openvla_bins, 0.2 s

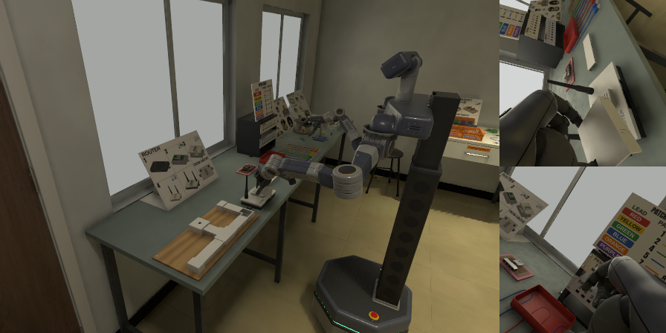R 354 -225 1852, -55 77 31, -83 -54 -13, 38, tips 15 11 124, 15 83 125, 6 44 74, -10 41 66, -22 39 60. L 44 102 1344, -45 73 51, -22 46 -86, 30, tips 15 -15 124, 15 -75 125, 6 -45 63, -10 -43 56, -22 -41 51. Base. Camera 1530, 3 -91 -41

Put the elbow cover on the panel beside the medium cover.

128 128 128 128 128 128 101 128 128 128 128 128 128 128 128 128 128 128 128 128 128 128 105 140 117 127 154 138 40 128 128 128 128 128 128 128 128 128 128 128 128 128 128 128 128 128 128
